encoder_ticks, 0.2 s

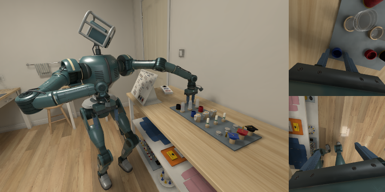R joints 70 48 -75 121 -101 97 -110, 379 -173 108, 0 0 -100, 0 -100 0, 110. L joints 94 14 126 56 -116 -63 -78, 488 551 28, 0 0 -100, -28 -96 0, 45. Torso joints 360. Base. Camera 986 -440 484, -69 63 -34, 69 73 -5
2844,2597,1199,3424,895,3150,800,110,3120,2207,3480,2688,726,1332,1156,45,360,0,0,2048

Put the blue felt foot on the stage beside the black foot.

2844,2596,1199,3424,896,3150,800,110,3120,2207,3479,2688,726,1332,1156,29,360,0,0,2048
